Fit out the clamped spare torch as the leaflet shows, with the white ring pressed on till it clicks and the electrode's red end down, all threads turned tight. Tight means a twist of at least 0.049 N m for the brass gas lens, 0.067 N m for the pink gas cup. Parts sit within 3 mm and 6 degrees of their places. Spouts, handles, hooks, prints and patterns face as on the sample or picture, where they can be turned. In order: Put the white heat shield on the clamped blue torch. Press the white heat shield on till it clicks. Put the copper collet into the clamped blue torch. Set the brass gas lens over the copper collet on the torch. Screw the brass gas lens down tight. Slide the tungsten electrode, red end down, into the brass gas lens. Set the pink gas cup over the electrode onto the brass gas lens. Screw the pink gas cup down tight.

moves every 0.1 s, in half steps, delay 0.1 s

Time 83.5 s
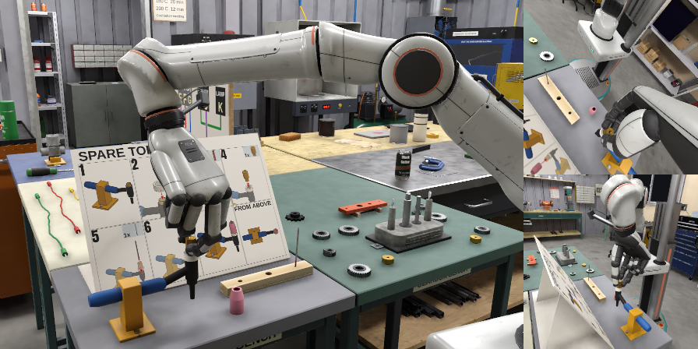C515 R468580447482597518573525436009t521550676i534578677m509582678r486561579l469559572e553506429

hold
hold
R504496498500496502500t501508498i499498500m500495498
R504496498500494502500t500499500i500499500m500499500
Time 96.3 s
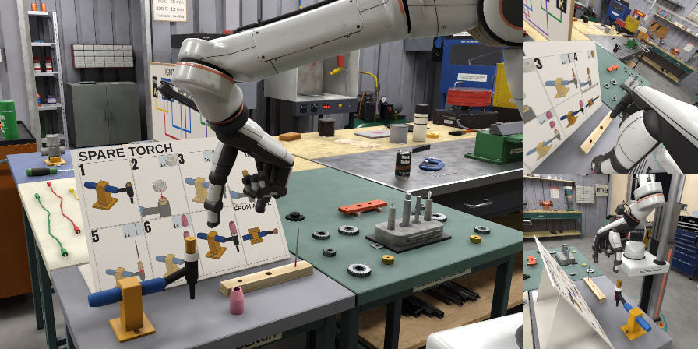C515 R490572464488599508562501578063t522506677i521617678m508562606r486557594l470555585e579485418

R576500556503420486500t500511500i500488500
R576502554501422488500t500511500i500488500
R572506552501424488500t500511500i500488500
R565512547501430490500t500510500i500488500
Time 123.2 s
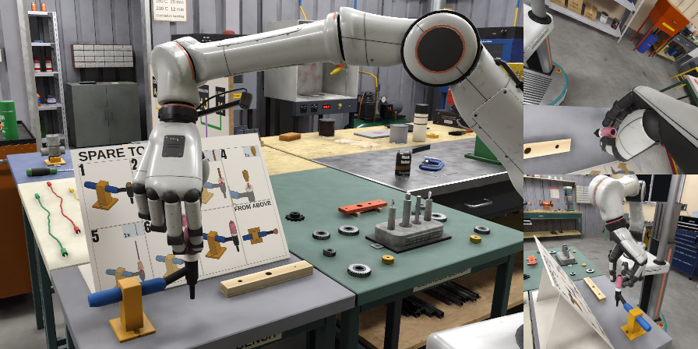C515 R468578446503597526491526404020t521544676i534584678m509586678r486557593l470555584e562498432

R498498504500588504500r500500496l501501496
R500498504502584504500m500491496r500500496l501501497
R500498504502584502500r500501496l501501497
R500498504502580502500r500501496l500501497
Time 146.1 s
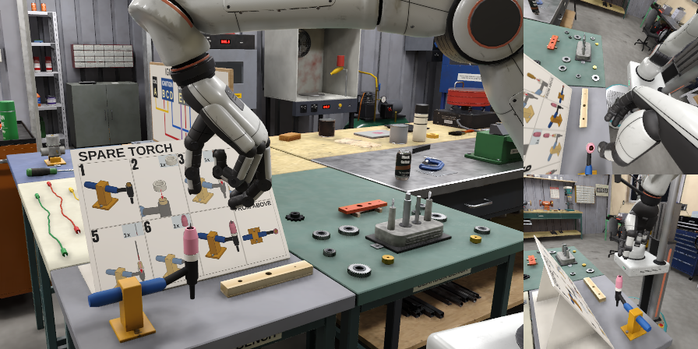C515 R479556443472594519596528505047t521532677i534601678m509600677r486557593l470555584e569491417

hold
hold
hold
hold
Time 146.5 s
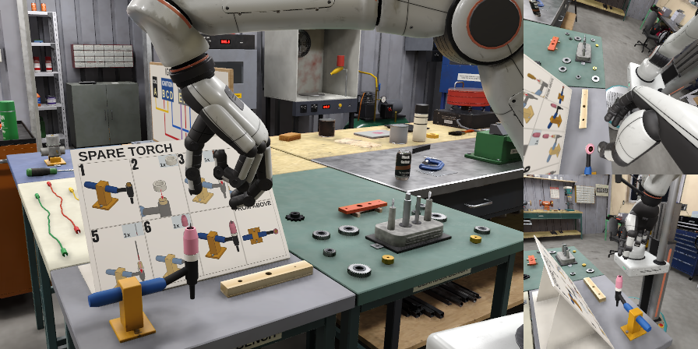C515 R480556443473594519596527505047t521532677i534601678m509600677r486557594l470555585e569491417

hold
hold
hold
hold
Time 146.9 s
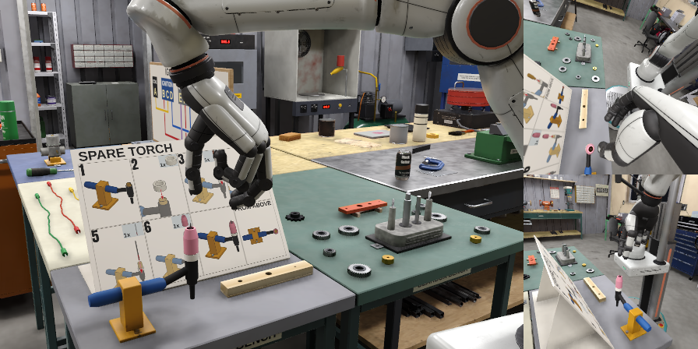C515 R480557443473594519596527505047t521532677i534601678m509600677r486557594l470555585e569491417

hold
hold
hold
hold
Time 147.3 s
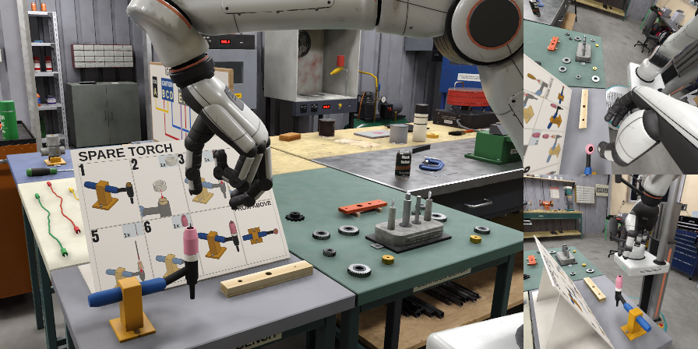C515 R480557443473594519596527505047t521532677i534601678m509600677r486557594l470555585e569491417

done
